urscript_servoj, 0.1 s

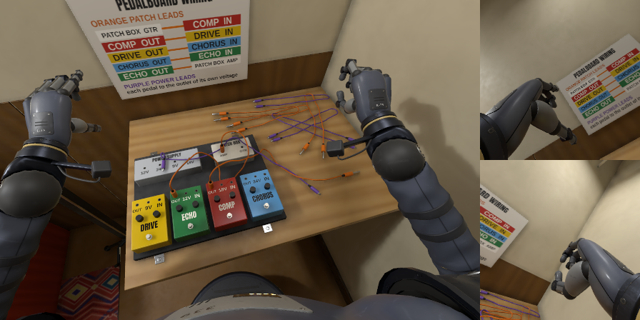R joints -5 41 1 139 -11 -40 49, 521 -286 298, 87 0 -50, 50 -1 87, 10, tips 17 29 106, 18 65 108, 7 43 74, -10 41 66, -21 39 59. L joints -5 41 1 139 -11 -40 49, 521 285 299, 87 0 -50, -50 0 -87, 79, tips 15 12 123, 17 -105 124, 5 -60 109, -12 -63 114, -26 -76 109. Torso joints 725. Base. Head -6 55. Camera 122 -8 605, 57 -6 -82, -11 -99 0
servoj([-0.0930, 0.7166, 0.0230, 2.4266, -0.1898, -0.7015, 0.8627]) # right
rq_move(229) # right
set_thumb([0.017, 0.029, 0.106]) # right
set_index([0.018, 0.065, 0.108]) # right
set_middle([0.007, 0.043, 0.074]) # right
set_ring([-0.010, 0.041, 0.066]) # right
set_little([-0.021, 0.039, 0.059]) # right
servoj([-0.0903, 0.7202, 0.0211, 2.4277, -0.1839, -0.7022, 0.8552]) # left
rq_move(44) # left
set_thumb([0.015, 0.012, 0.123]) # left
set_index([0.017, -0.105, 0.124]) # left
set_middle([0.005, -0.060, 0.109]) # left
set_ring([-0.012, -0.063, 0.114]) # left
set_little([-0.026, -0.076, 0.109]) # left
set_torso([0.725])
set_base([0.000, 0.000, 0.0000])
set_head([-0.1077, 0.9636])

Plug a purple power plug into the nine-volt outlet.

set_index([0.017, 0.065, 0.108]) # right
set_middle([0.007, 0.043, 0.075]) # right
set_little([-0.021, 0.038, 0.060]) # right
rq_move(65) # left
set_index([0.015, -0.106, 0.124]) # left
set_middle([0.006, -0.044, 0.078]) # left
set_ring([-0.010, -0.039, 0.069]) # left
set_little([-0.021, -0.038, 0.063]) # left
set_base([0.000, 0.000, 0.0004])
set_head([-0.1092, 0.9636])
